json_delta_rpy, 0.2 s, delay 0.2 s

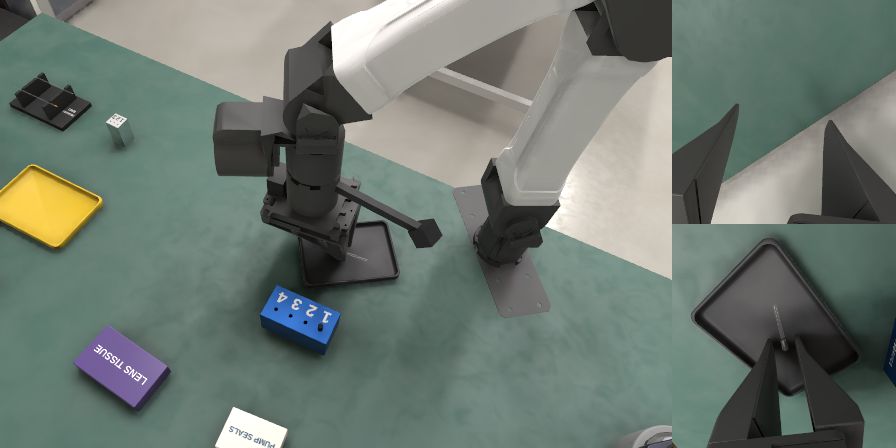R 270 -317 867, -2 0 -100, 51 86 -1, 20. L 387 218 967, -5 -4 -100, -1 100 -4, 75. Camera 382 -18 1409, -17 -52 -84, -98 19 8

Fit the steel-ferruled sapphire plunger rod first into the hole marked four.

{"right": {"position": {"x": -3.9, "y": 0.2, "z": 3.5}, "rotation": {"roll": 0.9, "pitch": 2.2, "yaw": 0.1}}}
